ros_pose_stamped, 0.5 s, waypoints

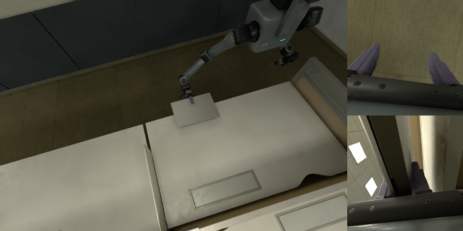R 183 -621 811, 99 0 10, 10 0 -99, 28. L -43 310 751, -52 0 -85, 0 100 0, 94. Base. Camera 863 -855 2000, -46 4 -89, 25 96 -9
right_pose: {position: {x: 0.1828, y: -0.6211, z: 0.8112}, orientation: {x: -0.472, y: 0.475, z: -0.525, w: 0.525}}
right_gripper: {position: 0.0282}
left_pose: {position: {x: -0.0431, y: 0.3100, z: 0.7513}, orientation: {x: 0.000, y: -0.962, z: -0.001, w: 0.271}}
left_gripper: {position: 0.0940}
base: {forward: 0.0000, left: 0.0000, turn_left: 0.000}

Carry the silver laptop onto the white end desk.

right_pose: {position: {x: 0.1827, y: -0.5705, z: 0.8139}, orientation: {x: -0.464, y: 0.461, z: -0.534, w: 0.536}}
right_gripper: {position: 0.0000}
left_pose: {position: {x: -0.0424, y: 0.3081, z: 0.7510}, orientation: {x: 0.000, y: -0.963, z: 0.000, w: 0.271}}
base: {forward: 0.0000, left: 0.0001, turn_left: 0.000}
